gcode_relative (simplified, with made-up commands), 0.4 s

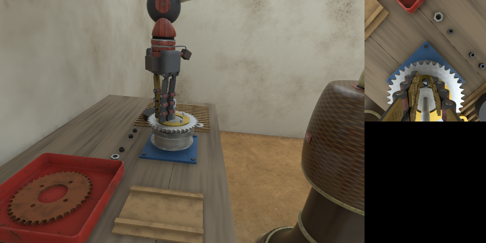R 669 211 130, -1 0 -100, 86 -52 -1, 22. Camera 465 744 356, 23 -89 -40, -96 -28 6

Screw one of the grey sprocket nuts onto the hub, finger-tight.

G91 G1 X0.3 Y-0.1 Z-0.2 A0.0 B0.0 C0.0 S9.1
